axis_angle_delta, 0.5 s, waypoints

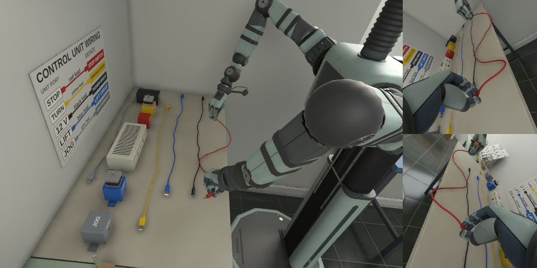R 412 -253 67, 5 -4 -100, 52 85 -1, 6, tips 13 29 104, 20 47 105, 5 48 105, -8 35 48. L 418 168 69, 8 4 -100, -53 85 -1, 5, tips 13 -28 104, 19 -45 105, 5 -46 106, -8 -35 48. Base. Camera 498 647 660, -3 -79 -61, -99 -5 11

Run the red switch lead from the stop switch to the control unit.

right position: 0.4 2.5 0.5; rotation: -0.03 -0.06 1.00 28.2; gripper: 0.0; thumb: 0.2 1.7 -0.6; index: -0.2 -0.9 -0.4; middle: 0.0 -0.9 -0.4; ring: -0.1 0.1 -0.1
left position: 0.8 -9.8 0.5; rotation: 0.06 -0.05 -1.00 28.3; gripper: 0.0; thumb: 0.1 -1.8 -0.7; index: -0.2 0.9 -0.4; middle: 0.0 1.1 -0.5; ring: 0.0 -0.1 -0.1
base: 0.0 0.0 0.0
